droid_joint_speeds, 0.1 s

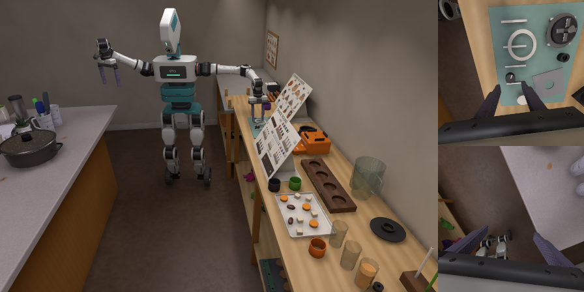R joints 145 53 -121 85 -60 108 -127, 429 -360 361, 0 0 -100, -42 -91 0, 128. L joints 119 95 -119 82 -93 79 0, 381 646 84, 17 4 -98, -21 98 1, 58. Torso joints 390. Base. Camera 2174 526 932, -85 -8 -51, -8 100 -2

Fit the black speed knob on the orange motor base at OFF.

[0.00, -0.01, 0.00, 0.00, 0.00, 0.00, 0.00, 0.00, -0.19, -0.03, -0.18, -0.05, 0.08, -0.36, -0.01, 0.55, 0.000, 0.000, 0.000, 0.00]
